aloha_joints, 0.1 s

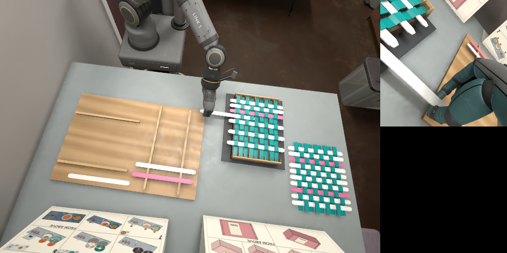R joints -65 24 -15 103 -39 38 83, 418 325 38, 0 -1 -100, 100 -6 0, 5, tips 13 26 104, 13 52 105, 5 37 61. Torso joints 476. Base. Camera 717 257 690, -33 1 -94, -10 99 5
[-1.129, 0.426, -0.270, 1.791, -0.688, 0.667, 1.449, 0.07, 0.013, 0.026, 0.104, 0.013, 0.052, 0.105, 0.005, 0.037, 0.061, 0.476, 0.000, 0.000, 0.000]

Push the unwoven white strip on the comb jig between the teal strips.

[-1.141, 0.465, -0.262, 1.736, -0.682, 0.690, 1.461, 0.04, 0.013, 0.028, 0.104, 0.013, 0.050, 0.105, 0.005, 0.037, 0.061, 0.476, 0.000, 0.000, 0.000]
